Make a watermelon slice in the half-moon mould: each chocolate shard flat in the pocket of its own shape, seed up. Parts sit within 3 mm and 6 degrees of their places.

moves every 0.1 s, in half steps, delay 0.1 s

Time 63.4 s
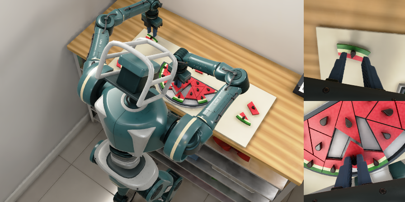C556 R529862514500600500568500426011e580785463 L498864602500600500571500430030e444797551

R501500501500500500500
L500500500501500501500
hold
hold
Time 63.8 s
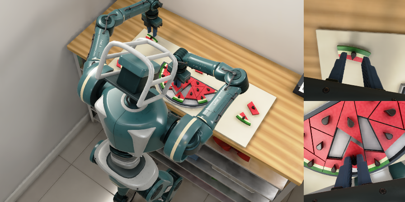C556 R528862514500600500568500427011e580785463 L498864603500600500570500429030e444797551

R503510500 L499512499
R503520500 L496524498500502500500
R503526500 L496528498
R500524500 L499526499
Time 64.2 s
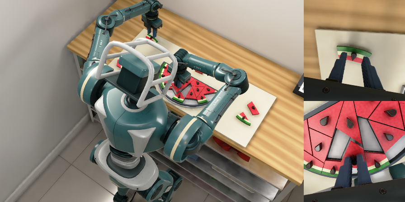C556 R529864514500600500568500427011e580786464 L498866602500600500570500428030e444798551

R500520500 L500518500
R500514500 L500512500
hold
hold
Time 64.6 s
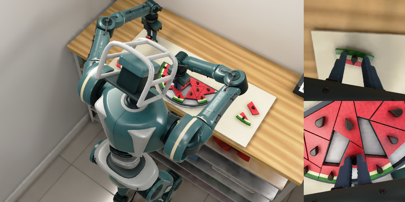C556 R529868515500600500568500427011e580789464 L497870602500600500569500428030e444800551

hold
hold
hold
L499500501
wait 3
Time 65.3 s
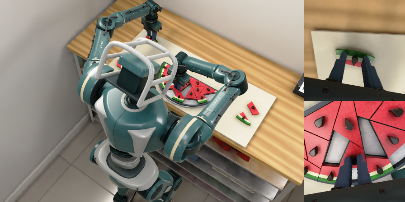C556 R529868514500600500568500427011e580789464 L497871602500600500569500428030e444800551

R500500500500500500509 L500500500500500500478
hold
hold
hold
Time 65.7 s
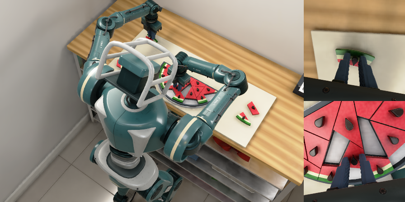C556 R529868514500600500568500427020e580789464 L497871602500600500569500428014e444800551

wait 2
L500498500
R500498500 L500496500
R500488500 L500482500
R500476500 L500460500
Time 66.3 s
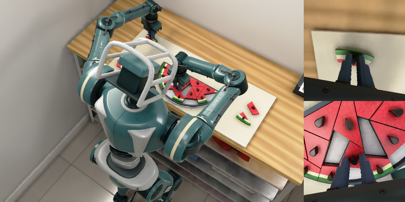C556 R529868514500600500568500427020e580789464 L497870602500600500569500428011e444800551

R506468497 L503446492500506500500e492466500
R516468490 L509446478500514500500
R536472480500500500510 L522456448500534500500
R562482463500498500500 L537468412500556500500
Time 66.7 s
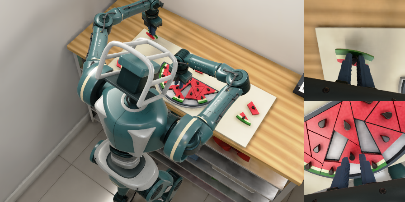C556 R531862513500600500568500427020e582785462 L498860600500600500564500423011e442795551

R582490455500496500500 L548482385500572500500
R590496450 L554492374500580500500e496484498
R589500448499498499500 L552498375500580500500e510486499
R589500448499498499500 L554500374497582500500e523488498
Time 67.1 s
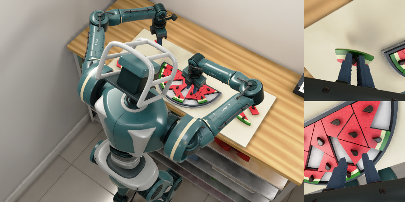C556 R548860504500600500569501428030e592784450 L509856577500600501518501402011e438791551

R590500450500496500500 L554500374497582500500
R589500451500496500500e536500416 L552502375500582500500
R590500450e530498416 L554500374500582500500
R587500450499498499500e524502419 L552500375499580499500
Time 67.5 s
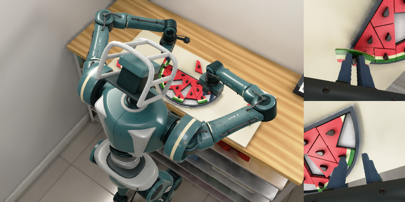C556 R567860494500600500571501430030e601784432 L520857550500600501459501409011e444789550

R589502448499496499500e520506417 L554500377499580499500
R589502451 L554500377500580500500
R589502451500498500500 L554502377500580500500
R590504450500498500500 L554506374497582500500e590502467
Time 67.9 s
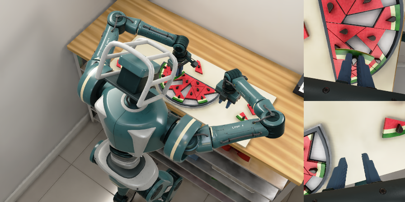C556 R585860483500600500573500431030e606785415 L532856525500600501416500446011e459789548

R586510451 L549514381497578500500
R580518454499496499500 L548520391499572499500
R563522465 L537522415499556499500
R540516478 L524518447500534500500
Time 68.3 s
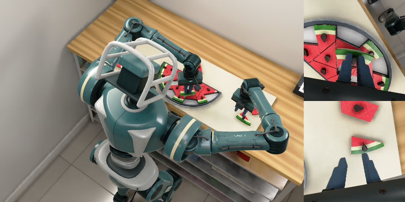C556 R603863473500600500574500433030e607789401 L542860501500600500400500498011e477790540

R519508491 L510510476500516500500
R506502497501500499500
R500500500
hold
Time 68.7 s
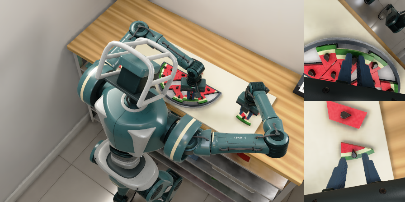C556 R606864472500600500574500433030e607790398 L545862496499600500400499509011e483793536

hold
R501512501 L501508499
R501524501 L504518499
R501530501 L504526499501502499500
R500526500 L501526501
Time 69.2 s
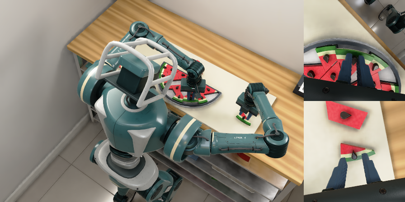C556 R606866472500600500574500433030e607791399 L545863495499600500400499509011e483794536

R500518500 L499520499
R500510500 L500514500
R500506500
L500502500
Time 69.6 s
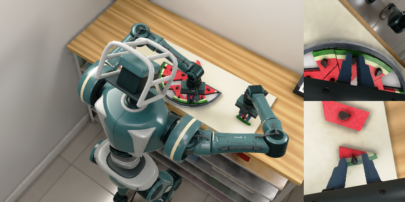C556 R606870472500600500574500433030e607792400 L545868495500600501400500510011e484796536

hold
hold
R500500500500500500478 L500500500500500500509
hold
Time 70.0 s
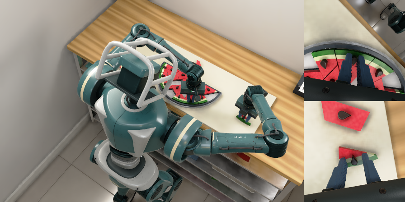C556 R606871472500600500574500433030e607793400 L545868496500600501400500510013e484796536

hold
hold
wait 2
R500498500 L500498500
R500496500 L500496500
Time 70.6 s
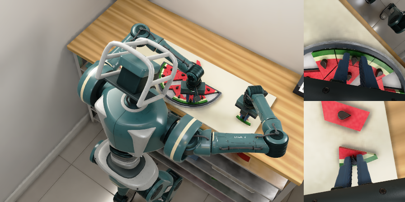C556 R606871472500600500574500433011e607793400 L545868496500600501400500510020e484796536

R500482500e499488499 L500486500
R500464500 L500474500
R494450506500494500500 L501464507500498500500e496476501
R484450512500484500500 L505464523500496500500e489474505
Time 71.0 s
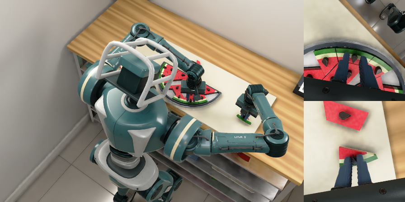C556 R607867472500600500574500433011e607791399 L545865496500600501400500510020e484795536

R467460529499464499500 L514470553500490500510
R445472550500438500500 L524480585499484501500
R429486565499420501500 L531488611499480499500
R422496569500412500500e494486583 L534496622499478499500e488506511
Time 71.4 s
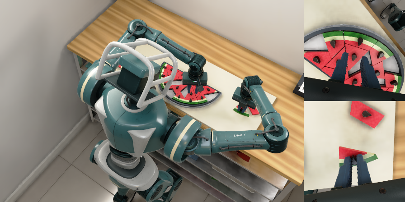C556 R600859477500600500589500454011e607788404 L548859506500600500400500503030e481792538

R419500572500408500500e490488587 L534502625500478500500e498510504
R421504570501410501500e485494589 L534506622500478500500e509514495
R423510568501412501500 L534516620501478499500e520520489
R431516563501420501500 L531526611501480499500
